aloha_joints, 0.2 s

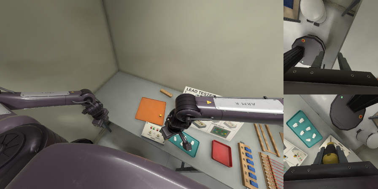R joints 96 24 -109 123 -73 -4 144, 326 -57 202, -1 -1 -100, -69 72 0, 33. L joints 85 87 -122 121 -57 -18 35, 292 366 103, 0 0 -100, 99 12 0, 42. Torso joints 829. Base. Head 20 50. Camera 127 29 755, 60 22 -77, 34 -94 0
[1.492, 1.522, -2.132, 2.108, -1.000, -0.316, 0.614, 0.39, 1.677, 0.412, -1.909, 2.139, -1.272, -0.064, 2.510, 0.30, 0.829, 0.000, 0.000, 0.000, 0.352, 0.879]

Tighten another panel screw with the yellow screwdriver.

[1.492, 1.522, -2.132, 2.108, -1.000, -0.316, 0.614, 0.39, 1.678, 0.411, -1.908, 2.139, -1.272, -0.061, 2.508, 0.00, 0.829, 0.000, 0.000, 0.000, 0.351, 0.879]
